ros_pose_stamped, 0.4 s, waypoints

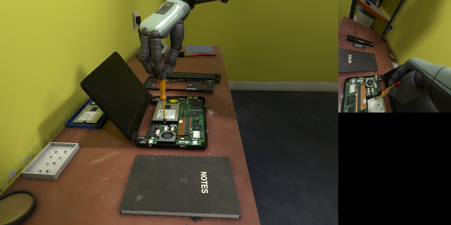R 275 475 161, -3 7 -100, -73 68 7, 3, tips 20 45 148, 31 66 150, 7 69 149, -14 52 67. Camera -289 379 359, 86 13 -49, 13 -99 -4
pose: {position: {x: 0.2747, y: 0.4746, z: 0.1605}, orientation: {x: 0.398, y: -0.917, z: -0.038, w: 0.001}}
gripper: {position: 0.0034}
thumb: {thumb_x: 0.0204, thumb_y: 0.0451, thumb_z: 0.1478}
index: {index_x: 0.0308, index_y: 0.0665, index_z: 0.1498}
middle: {middle_x: 0.0074, middle_y: 0.0686, middle_z: 0.1494}
ring: {ring_x: -0.0135, ring_y: 0.0518, ring_z: 0.0674}

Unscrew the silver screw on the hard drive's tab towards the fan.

pose: {position: {x: 0.2747, y: 0.4760, z: 0.1617}, orientation: {x: 0.587, y: -0.809, z: -0.031, w: 0.012}}
gripper: {position: 0.0000}
thumb: {thumb_x: 0.0218, thumb_y: 0.0613, thumb_z: 0.1418}
index: {index_x: 0.0286, index_y: 0.0580, index_z: 0.1466}
middle: {middle_x: 0.0073, middle_y: 0.0591, middle_z: 0.1449}
ring: {ring_x: -0.0135, ring_y: 0.0514, ring_z: 0.0677}
